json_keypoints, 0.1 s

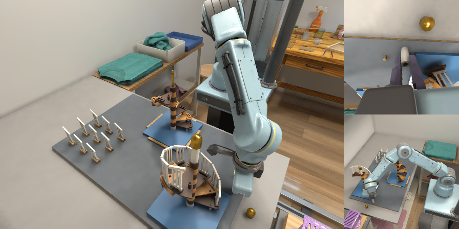R 579 261 57, 0 0 -100, 96 27 0, 15. Base. Camera 939 286 566, -63 -45 -64, -57 82 -1
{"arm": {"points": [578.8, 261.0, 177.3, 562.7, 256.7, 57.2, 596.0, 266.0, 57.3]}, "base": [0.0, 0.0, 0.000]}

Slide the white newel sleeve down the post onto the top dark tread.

{"arm": {"points": [579.4, 261.1, 180.3, 570.2, 258.8, 60.2, 589.5, 264.2, 60.3]}}
